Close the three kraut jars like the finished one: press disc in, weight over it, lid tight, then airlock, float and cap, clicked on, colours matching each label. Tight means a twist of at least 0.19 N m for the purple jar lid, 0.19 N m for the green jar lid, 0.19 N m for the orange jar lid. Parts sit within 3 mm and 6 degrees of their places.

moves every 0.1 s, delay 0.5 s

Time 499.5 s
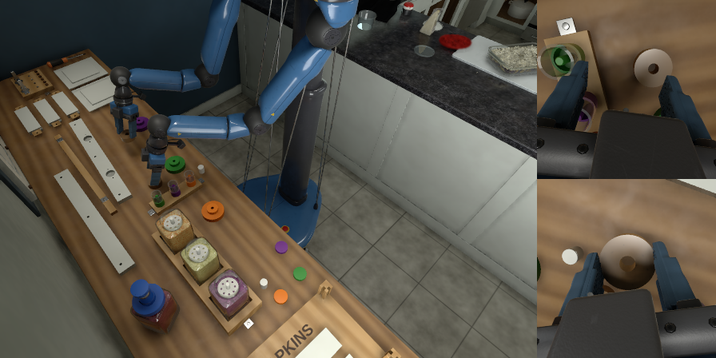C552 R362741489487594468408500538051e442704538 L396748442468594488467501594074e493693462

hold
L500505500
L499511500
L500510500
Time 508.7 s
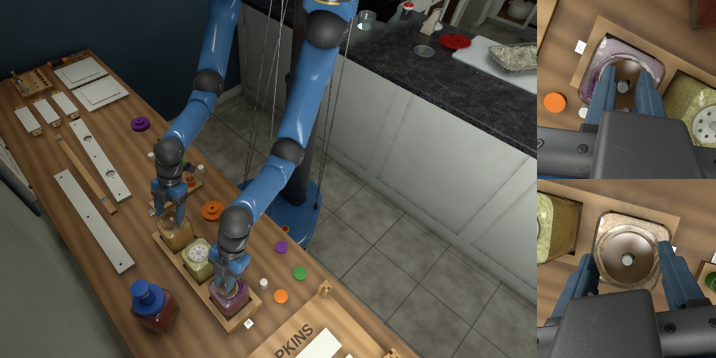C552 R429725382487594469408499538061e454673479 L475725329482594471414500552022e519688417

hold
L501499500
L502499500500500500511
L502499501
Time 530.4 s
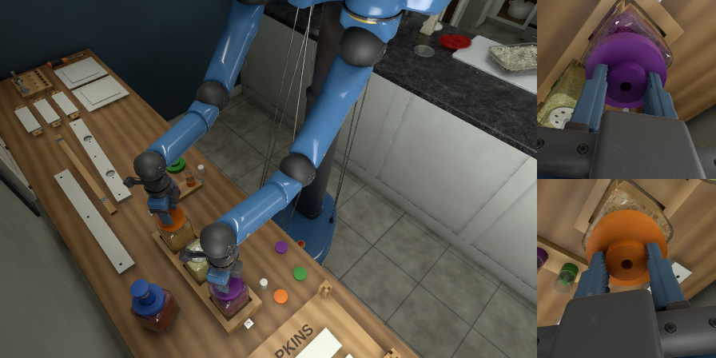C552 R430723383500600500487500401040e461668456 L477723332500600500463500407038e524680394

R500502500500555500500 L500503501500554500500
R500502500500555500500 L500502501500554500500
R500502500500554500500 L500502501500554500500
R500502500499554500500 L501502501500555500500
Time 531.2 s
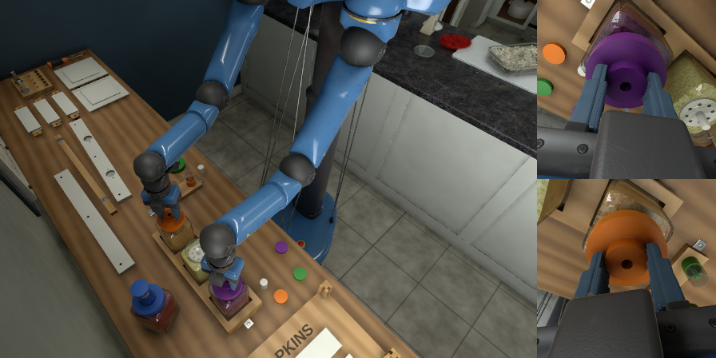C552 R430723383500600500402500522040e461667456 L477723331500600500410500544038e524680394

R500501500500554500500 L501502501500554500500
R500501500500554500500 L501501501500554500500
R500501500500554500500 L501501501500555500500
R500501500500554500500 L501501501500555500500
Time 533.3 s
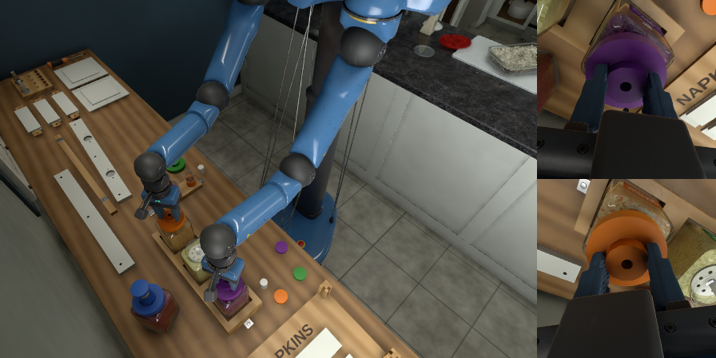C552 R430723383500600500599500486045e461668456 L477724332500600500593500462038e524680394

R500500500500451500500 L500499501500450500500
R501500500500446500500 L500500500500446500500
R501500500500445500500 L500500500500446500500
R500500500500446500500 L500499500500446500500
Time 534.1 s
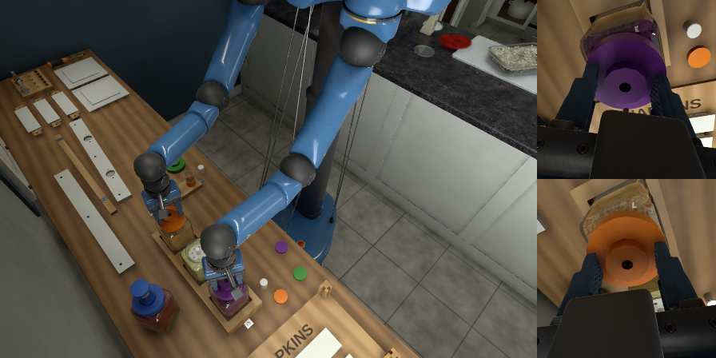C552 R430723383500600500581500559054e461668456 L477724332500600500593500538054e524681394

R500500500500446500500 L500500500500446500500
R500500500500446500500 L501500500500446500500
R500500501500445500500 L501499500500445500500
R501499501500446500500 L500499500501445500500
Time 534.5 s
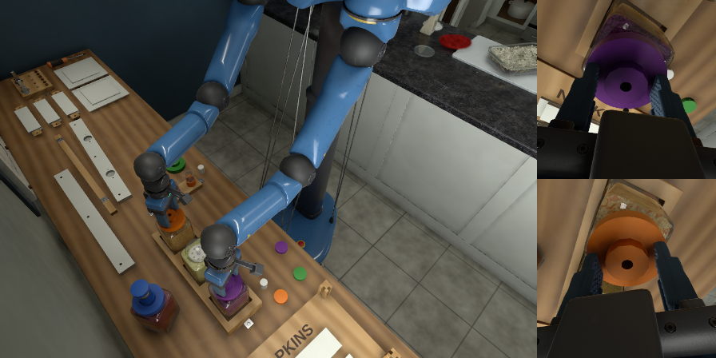C552 R430723383500600500500500600054e461668457 L477724332499600500524500597054e524681395

R501499500500446500500 L500500501501446500500
R500499500500445500500 L500500501500446500500
R500500500500445500500 L500499500500446500500
R500500500500446500500 L500499500500445500500
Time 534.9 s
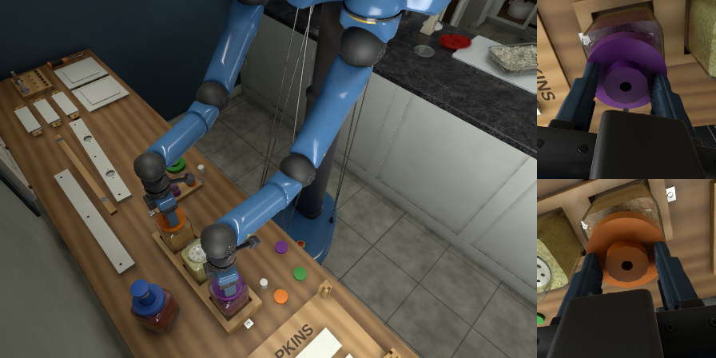C552 R430724383500600500433500574054e461668456 L477724332500600499453500588054e524681395

R500500500500446500500 L500500500500445500500
R500499501500445501500 L500500500500446500500
R500499501500458501500 L500499500500458500500
R501500500500481500500 L501499500500480500500
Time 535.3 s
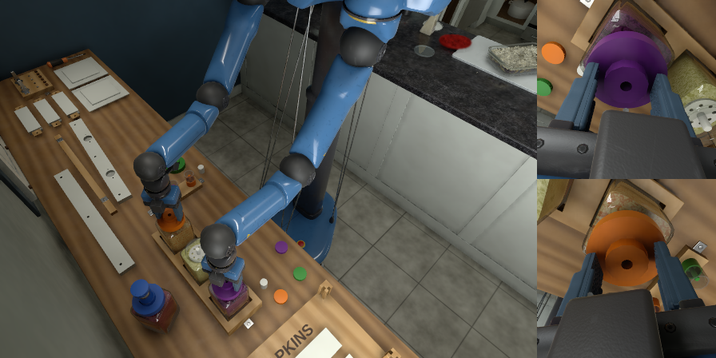C552 R430723383501600500401501489054e461668456 L477724332500600500401500514054e524681394

R500500500500495500500
hold
R500500500500501500472 L500500501500500500472
hold
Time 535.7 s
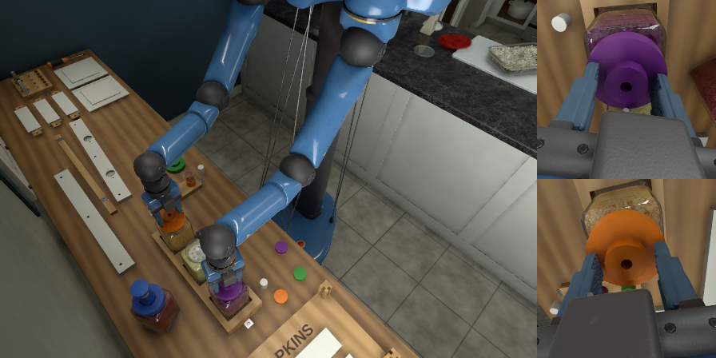C552 R430723383500600500435500424054e461668457 L477724332500600500419500442054e524681394

R500499501500500500500
L500499500
hold
hold
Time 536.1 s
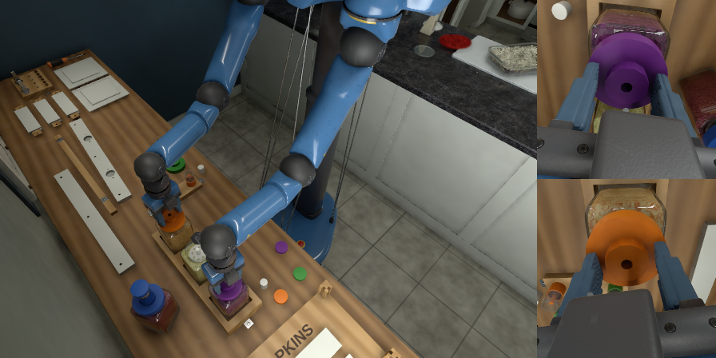C552 R430723383500600500438500421054e461668456 L477724332500600500421500438054e524681394

hold
hold
R500499500500521500500 L501499501500522500500
R500500500500542500500 L501499501500543500500
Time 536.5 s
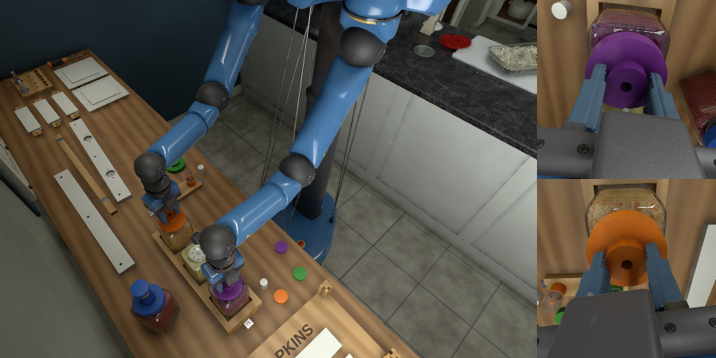C552 R430724383500600500438500421038e461668457 L477724332500600500421500438041e524681394

R500500500500549500500 L500499500500549500500
R500500500500550500500 L500500500500550500500
R500500500500550500500 L500499501500550500500
R500499500500550500500 L500499501500550500500
R500499500500550500500 L500499501500550501500
R500499500500550500500 L500499501500550501500
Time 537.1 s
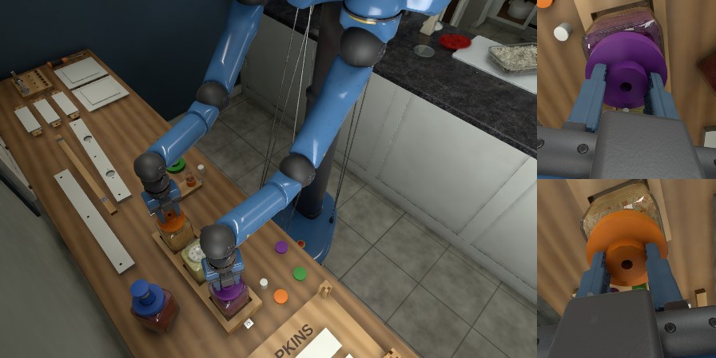C552 R430724383500600500412500452038e461668456 L477724332500600500403500475041e524681394

R500499500499550500500 L500499500500550500500
R500499500499550500500 L500499500500550500500
R500499500500549500500 L500499500500549500500
R500499500500549500500 L500499500500549500500
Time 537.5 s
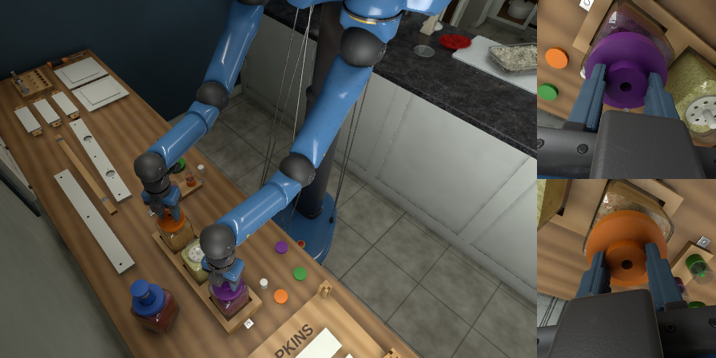C552 R430724383500600500404500527038e461668456 L477724332500600500413500549041e524681395

R500499500499550500500 L500499501500550500500
R500499500500550500500 L500499501500550500500
R500499500500550500500 L500499501501550500500
R500499501499550500500 L500499501501550500500
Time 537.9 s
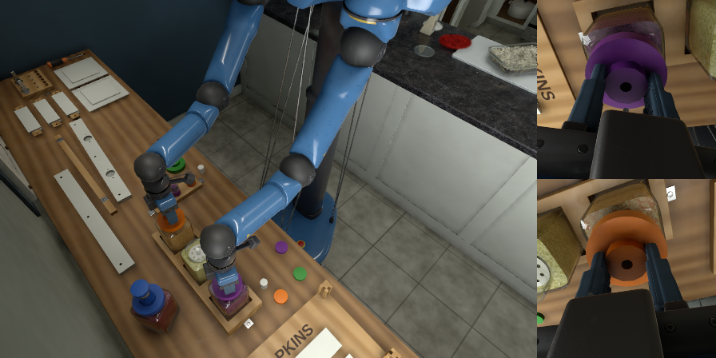C552 R430724383500600500449500586038e461668456 L477724332500600500471500596041e524681395

R500499500500550500500 L500499501500550500500
R500499500500548500500 L500499501500548500500
R500499501499539501500 L500499501501539500500
R500499501500529500500 L500499501500529500500
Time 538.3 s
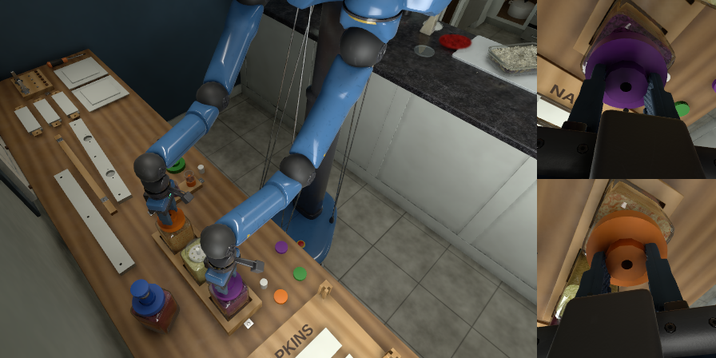C552 R430724383500600500523500597038e461668456 L477724332500600500546500589041e524681395

R500499501500521500500 L501499501500521500500
R500499501500516501500 L500499501500515500500
R500499501500509500500 L500499501500509500500
hold
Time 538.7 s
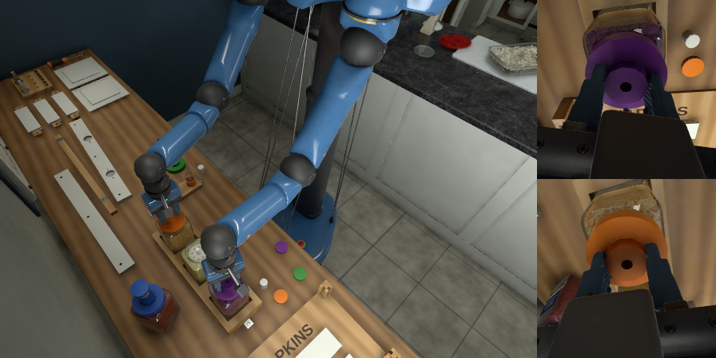C552 R430724383500600500585500553038e461668457 L477725332500600500595500531041e524681395

hold
hold
hold
L501499501
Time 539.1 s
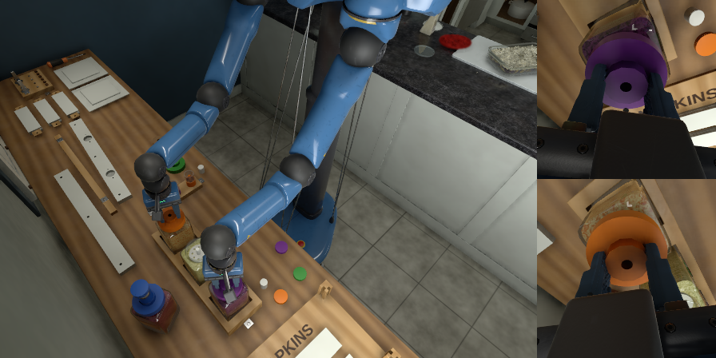C552 R430724383500600500594500533038e461668457 L477725332500600500600500509040e524681394

hold
L501498502
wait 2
R500499501500503500516 L501499502500513500500
L501499502500523500500
L501499501500517500500
hold
R501499501
hold
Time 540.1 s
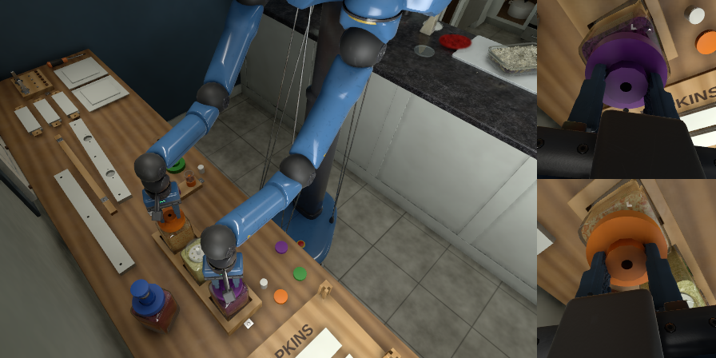C552 R430724383500600500594500533038e461668457 L477725332500600500600500508040e525681395

hold
hold
hold
hold
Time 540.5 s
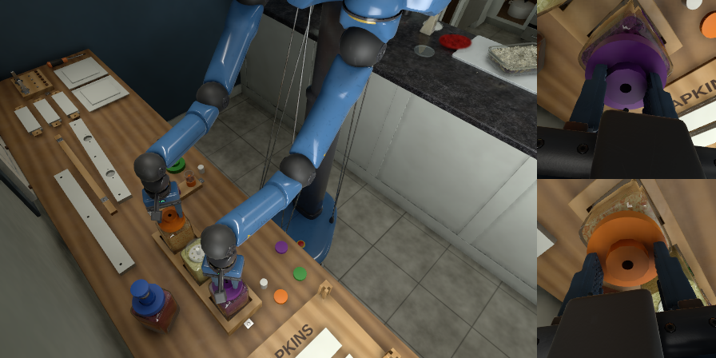C552 R429724383500600500595500532054e461668457 L477725332500600500599500486039e525681395

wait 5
L501499500500500500515
hold
hold
hold
R501500499
hold
R500499500 L500499501500488500500
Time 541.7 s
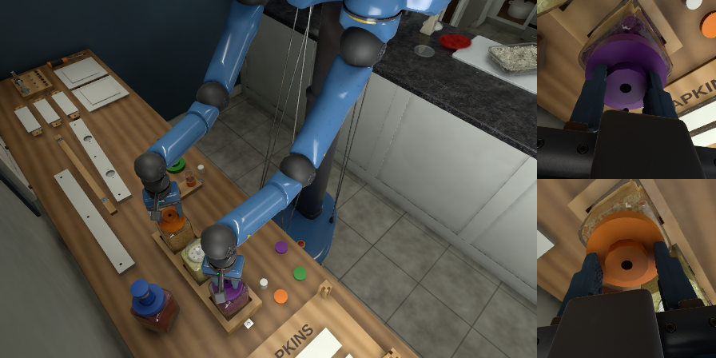C552 R430724383500600500595500531054e461668457 L477725332500600500599500486039e525681395

L500499501500468500500
L500500500500454499500
L500500500500450499500
L500500500500449500500
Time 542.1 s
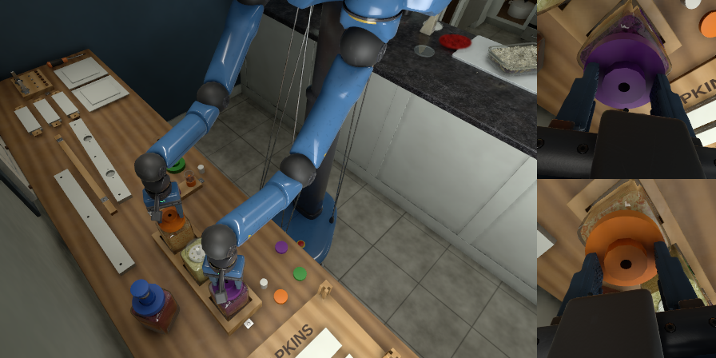C552 R430724383500600500595500531054e461668456 L478724332500600500599500486054e525681395

L500499500500449500500
L500499500500449500500
L500499501500449500500
L500500501500449500500
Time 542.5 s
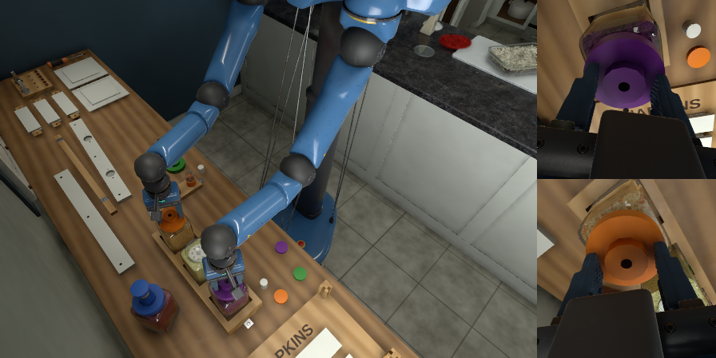C552 R430724383500600500595500531054e461668456 L477724332500600500593500537054e525681395

L500500500500449500500
L500500500500449500500
L500499500500449500500
L500499500500449500500
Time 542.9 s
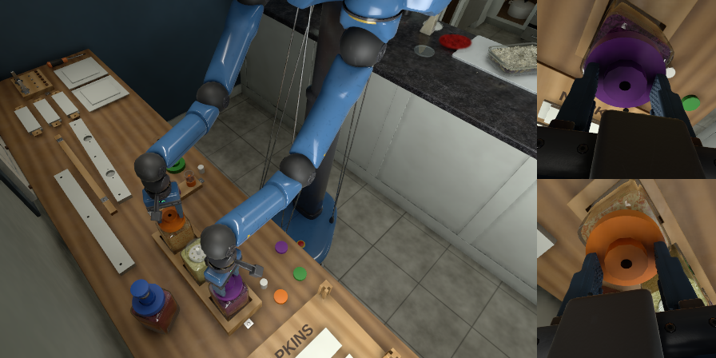C552 R430724383500600500595500531054e461668456 L477724332500600500540500592054e524681394

L501500500500449500500
L501500501500449500500
L500500501500449500500
L500499500500461500500
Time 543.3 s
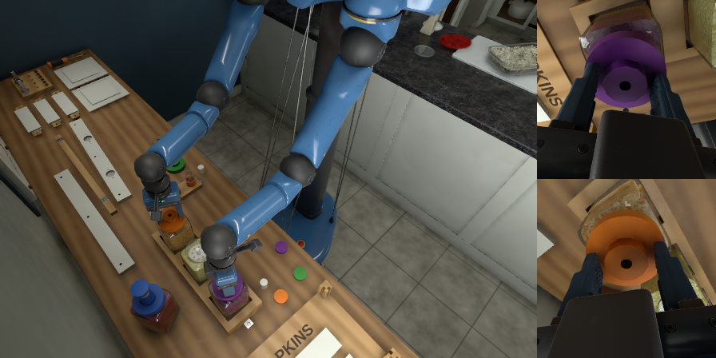C552 R430724383500600500595500531054e461668456 L477724332500600500463500593054e524681395

L500499500500481500500
hold
hold
L500500500500501500472
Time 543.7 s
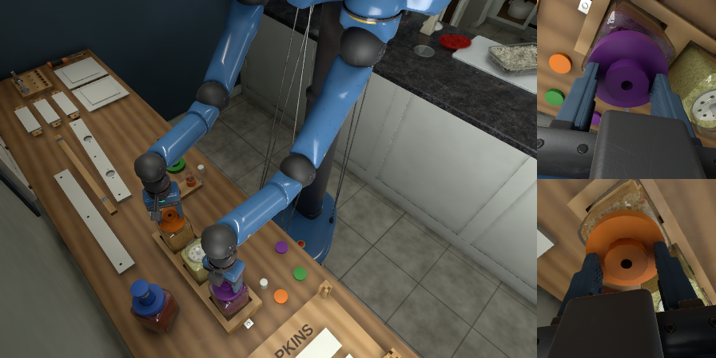C552 R430724383500600500595500531054e461668456 L477724332500600500408500539054e525681395

hold
hold
hold
hold
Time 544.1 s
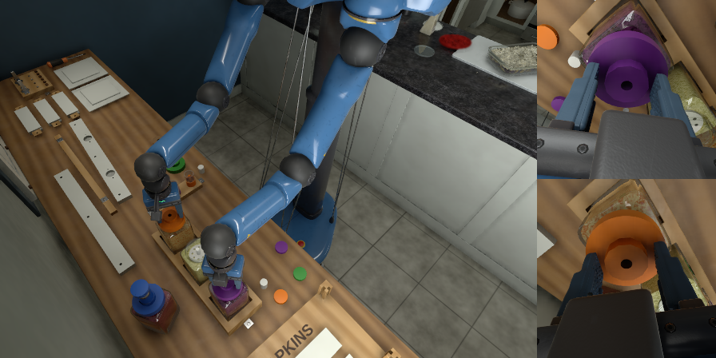C552 R430724383500600500595500531054e461668456 L477724332500600500401500514054e524681395

hold
hold
hold
hold
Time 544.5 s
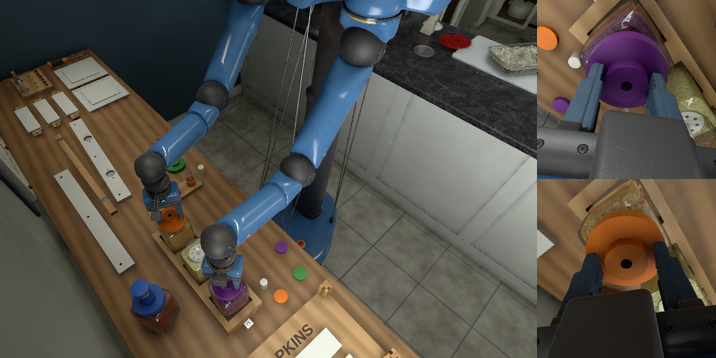C552 R430724383500600500595500531054e461668456 L477724332500600500401500514039e524681395

hold
L501500500
hold
hold
L501500500500519500500
L501500500500535500500
L502500501500528500500
L502500501
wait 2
L502500501500504499514
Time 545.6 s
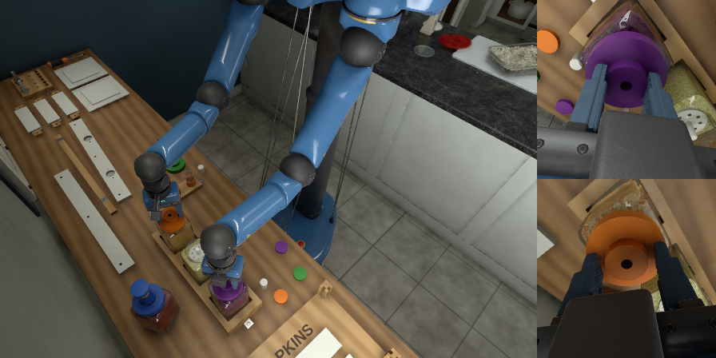C552 R430724383500600500595500531054e461668456 L477724332500600500405500530040e524681395

hold
L502500501500503500500
hold
L501499500
L500499500
